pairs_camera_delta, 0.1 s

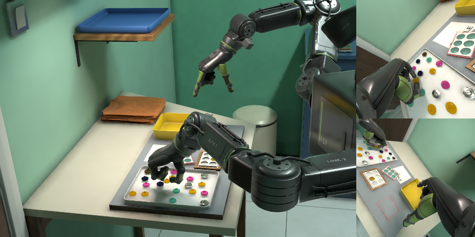R 110 -86 1567, 5 91 41, -98 13 -17, 72, tips 15 -12 123, 15 105 124, 6 43 74, -10 40 66, -21 39 60. L -32 174 1334, 2 90 43, 91 16 -37, 6, tips 18 -31 107, 18 -61 109, 6 -44 68, -10 -40 61, -21 -40 55. Base. Camera 752, -5 -91 -42

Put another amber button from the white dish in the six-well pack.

R: position x=+0 y=+0 z=+1 grip=-1 thumb thumb_x=+0 thumb_y=+0 thumb_z=+0 index index_x=+0 index_y=+0 index_z=+1 middle middle_x=+0 middle_y=+0 middle_z=+0 ring ring_x=+0 ring_y=-1 ring_z=+0 little little_x=+0 little_y=+1 little_z=+0 | L: position x=+28 y=-21 z=+39 rotation rx=-0.1 ry=+0.0 rz=+0.0 grip=-6 thumb thumb_x=-1 thumb_y=-3 thumb_z=-2 index index_x=+1 index_y=+5 index_z=-3 middle middle_x=+0 middle_y=+0 middle_z=-1 ring ring_x=+0 ring_y=+0 ring_z=-2 little little_x=+0 little_y=-1 little_z=-2 | base forward=+0 left=+0 turn_left=+0.0
